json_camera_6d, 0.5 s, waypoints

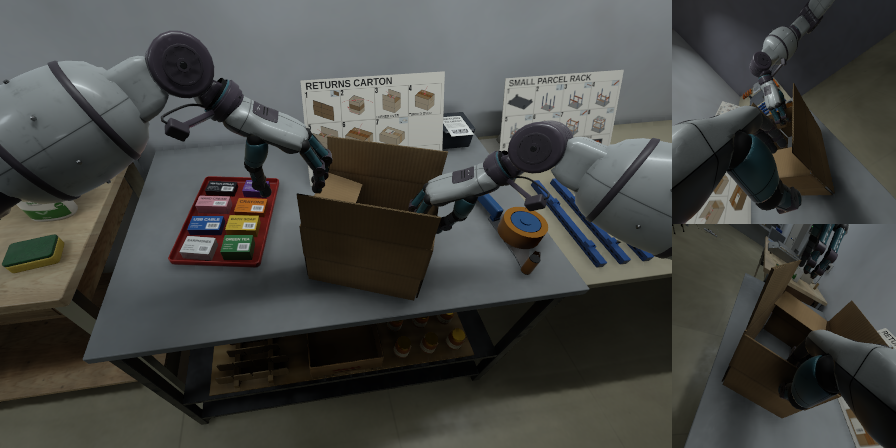R 222 8 724, 0 65 76, -96 -21 18, 5, tips 21 59 150, 30 85 154, 6 85 153. L -83 -72 613, 8 65 76, -99 13 -1, 75, tips 21 -10 154, 30 -105 154, 5 -105 154. Base. Head -8 49. Camera 755, 0 -66 -75
{"right": {"position": [0.222, 0.008, 0.724], "rotation": [-0.275, 0.729, -0.626, -0.961, -0.206, 0.183], "gripper": 0.005, "thumb": [0.021, 0.059, 0.150], "index": [0.030, 0.085, 0.154], "middle": [0.006, 0.085, 0.153]}, "left": {"position": [-0.083, -0.072, 0.613], "rotation": [0.104, 0.748, -0.656, -0.992, 0.128, -0.012], "gripper": 0.075, "thumb": [0.021, -0.010, 0.154], "index": [0.030, -0.105, 0.154], "middle": [0.005, -0.105, 0.154]}, "base": [0.000, 0.000, 0.000], "head": [-0.131, 0.847]}

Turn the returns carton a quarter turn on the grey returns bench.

{"right": {"position": [0.213, 0.047, 0.688], "rotation": [-0.643, 0.579, -0.502, -0.766, -0.490, 0.416], "gripper": 0.000, "thumb": [0.025, 0.075, 0.142], "index": [0.029, 0.072, 0.150], "middle": [0.006, 0.076, 0.150]}, "left": {"position": [-0.105, -0.085, 0.616], "rotation": [0.066, 0.750, -0.659, -0.979, 0.175, 0.102], "gripper": 0.074, "thumb": [0.022, -0.010, 0.154], "index": [0.030, -0.105, 0.154], "middle": [0.005, -0.105, 0.154]}, "base": [0.000, 0.000, 0.000], "head": [-0.131, 0.847]}
